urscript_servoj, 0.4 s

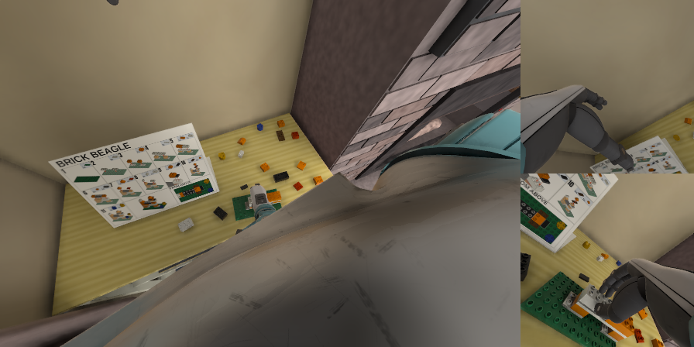R joints -3 24 -61 112 -46 -86 90, 295 -140 789, 23 -11 -97, 89 -37 25, 19, tips 15 28 124, 23 60 124, 6 64 124. L joints 107 -5 -56 63 50 -107 54, 541 -30 1324, 0 0 -100, -100 0 0, 96, tips 15 12 123, 21 -106 124, 4 -106 125. Torso joints 380. Base. Camera 98 -33 1417, 40 -25 -88, -53 -85 0
servoj([-0.0454, 0.4221, -1.0673, 1.9491, -0.8102, -1.4934, 1.5622]) # right
rq_move(204) # right
set_thumb([0.015, 0.028, 0.124]) # right
set_index([0.023, 0.060, 0.124]) # right
set_middle([0.006, 0.064, 0.124]) # right
servoj([1.8650, -0.0840, -0.9745, 1.1025, 0.8762, -1.8698, 0.9450]) # left
rq_move(0) # left
set_thumb([0.015, 0.012, 0.123]) # left
set_index([0.021, -0.106, 0.124]) # left
set_middle([0.004, -0.106, 0.125]) # left
set_torso([0.380])
set_base([0.000, 0.000, 0.0000])

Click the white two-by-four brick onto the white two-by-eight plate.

servoj([-0.0485, 0.4212, -1.0677, 1.9582, -0.8130, -1.4965, 1.5566]) # right
rq_move(197) # right
set_thumb([0.015, 0.026, 0.123]) # right
set_index([0.023, 0.061, 0.124]) # right
set_middle([0.006, 0.065, 0.124]) # right
servoj([1.8655, -0.0829, -0.9737, 1.1046, 0.8767, -1.8712, 0.9455]) # left
